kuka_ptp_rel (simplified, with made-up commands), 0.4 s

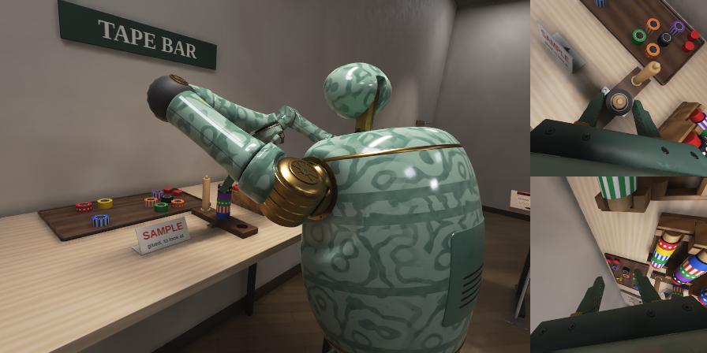R joints 104 28 -58 69 -110 90 80, 699 -92 186, 29 67 -69, -83 -18 -53, 52. L joints 140 29 -104 125 -128 122 94, 470 158 119, 35 35 -87, 70 -71 0, 50. Torso joints 170. Base. Camera -224 604 345, 74 -63 -22, -63 -77 8

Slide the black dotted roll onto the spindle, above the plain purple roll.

R: PTP_REL {A1 0.02, A2 -0.12, A3 -0.04, A4 -0.21, A5 -0.01, A6 -0.01, A7 -0.09}
L: PTP_REL {A1 5.69, A2 0.51, A3 0.72, A4 -8.29, A5 3.82, A6 0.14, A7 -12.82}
L: GRIP(40.9)
